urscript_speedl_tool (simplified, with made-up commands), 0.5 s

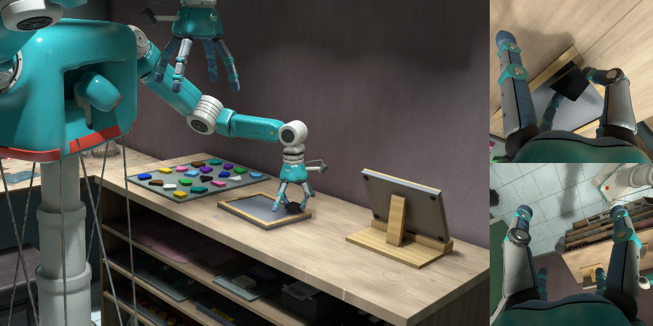R -77 172 1080, 0 100 0, 36 0 93, 126, tips 0 -73 123, 72 0 123, 0 72 123, -72 0 123. L 177 631 1739, 8 100 -3, 71 -8 -69, 44, tips 0 30 123, 89 0 115, 0 -27 123, -89 0 115. Base. Camera 676, 1 28 96, 100 -5 0

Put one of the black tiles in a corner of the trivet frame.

right: speedl(in_tool([0.000, 0.000, 0.000, 0.00, 0.00, 0.00]), a=5)
right: rq_move(0)
right: set_thumb([0.000, 0.000, 0.000])
right: set_index([0.000, 0.000, 0.000])
right: set_middle([0.000, 0.000, 0.000])
right: set_ring([0.000, 0.000, 0.000])
left: speedl(in_tool([0.006, -0.011, 0.028, 0.00, 0.01, -0.01]), a=5)
left: rq_move(196)
left: set_thumb([0.000, 0.000, 0.000])
left: set_index([0.000, 0.000, 0.000])
left: set_middle([0.000, 0.000, 0.000])
left: set_ring([0.000, 0.000, 0.000])
set_base([0.000, 0.000, 0.000])
